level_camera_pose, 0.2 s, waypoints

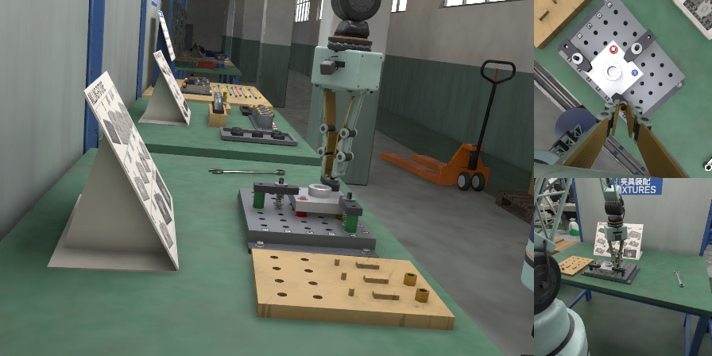R 168 246 1309, 0 100 0, -70 0 71, 16. Camera 351, 2 22 98, 99 -10 0
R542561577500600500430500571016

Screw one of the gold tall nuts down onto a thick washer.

R542561577500600500458500591013
